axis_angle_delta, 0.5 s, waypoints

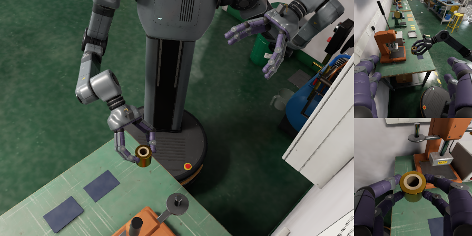R 576 -86 242, 65 51 -57, 62 -78 1, 47, tips 22 -33 176, 22 33 176, -22 32 175, -22 -32 175. L 367 228 538, 50 -68 -53, -81 -59 -1, 151, tips 22 88 176, 22 -88 176, -22 -88 176, -22 88 176. Camera 1161 -52 1257, -59 6 -80, -2 100 9

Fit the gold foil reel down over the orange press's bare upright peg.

right position: 12.1 8.1 10.9; rotation: 0.16 -0.07 0.99 3.5; gripper: 3.2; thumb: 0.0 0.9 -0.2; index: 0.0 -1.2 -0.4; middle: 0.0 -1.2 -0.3; ring: 0.0 1.1 -0.3
left position: 0.0 0.0 0.0
